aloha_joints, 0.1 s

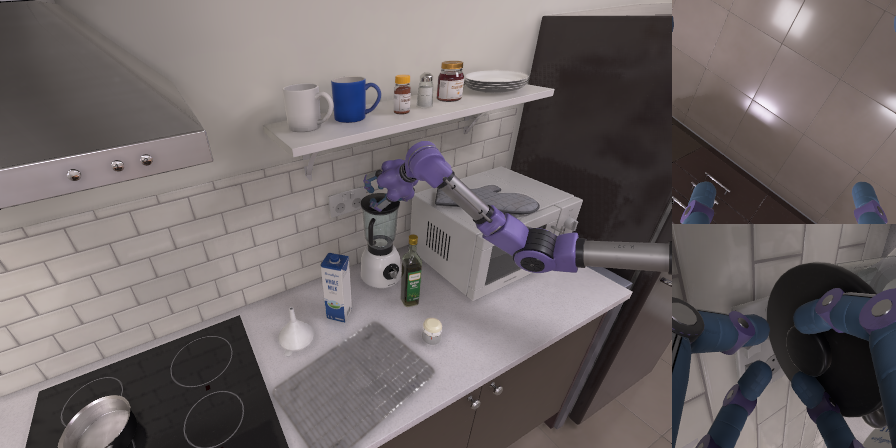R joints 60 37 70 30 -114 -67, 712 -752 1263, 37 -65 -66, 38 76 -53, 42, tips 0 -29 175, 33 -9 175, -10 33 176, -28 0 175. L joints 23 109 130 -107 93 -72, 467 409 1262, 43 5 -90, 13 -99 1, 195, tips 0 110 179, 110 0 179, 0 -110 179, -110 0 179. Camera 849 305 1816, 1 -85 -53, -100 3 -7
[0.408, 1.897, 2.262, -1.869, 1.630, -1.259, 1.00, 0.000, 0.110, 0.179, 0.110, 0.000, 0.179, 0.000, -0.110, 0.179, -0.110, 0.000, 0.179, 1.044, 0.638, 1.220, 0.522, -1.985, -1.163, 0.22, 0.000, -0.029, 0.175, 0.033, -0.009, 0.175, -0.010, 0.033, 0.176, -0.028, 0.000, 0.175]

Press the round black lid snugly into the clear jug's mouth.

[0.395, 1.927, 2.260, -1.838, 1.594, -1.247, 1.00, 0.000, 0.110, 0.179, 0.110, 0.000, 0.179, 0.000, -0.110, 0.179, -0.110, 0.000, 0.179, 1.026, 0.642, 1.211, 0.529, -1.968, -1.159, 0.19, 0.000, -0.029, 0.176, 0.029, 0.000, 0.174, 0.000, 0.029, 0.175, -0.028, 0.000, 0.175]
